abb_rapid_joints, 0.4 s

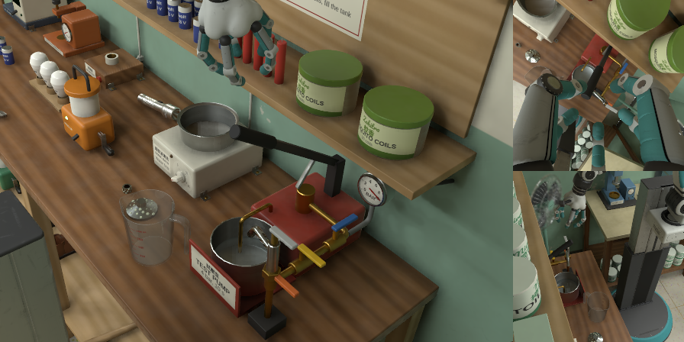R joints 90 12 98 0 51 108, 63 -591 562, 0 -34 -94, -95 29 -11, 62, tips 0 -39 147, 37 -12 146, 23 32 147, -23 31 147, -37 -12 146. Torso joints 912. Camera -654 19 1076, 58 -53 -63, -64 -76 5
MoveAbsJ [89.7,11.9,97.6,0.1,50.5,108.1], vmax, fine, tool0;
g_MoveTo 61.8;
Set_thumb [0.0,-38.9,146.6];
Set_index [37.2,-12.1,146.3];
Set_middle [22.7,31.7,146.6];
Set_ring [-22.9,31.3,146.6];
Set_little [-37.1,-11.9,146.5];
Set_torso [912.5];

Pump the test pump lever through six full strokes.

MoveAbsJ [89.7,12.0,97.5,0.1,50.7,108.1], vmax, fine, tool0;
g_MoveTo 62.2;
Set_thumb [0.0,-39.1,146.6];
Set_index [37.5,-12.2,146.2];
Set_middle [22.7,32.0,146.5];
Set_ring [-23.0,31.6,146.5];
Set_little [-37.7,-12.6,146.4];
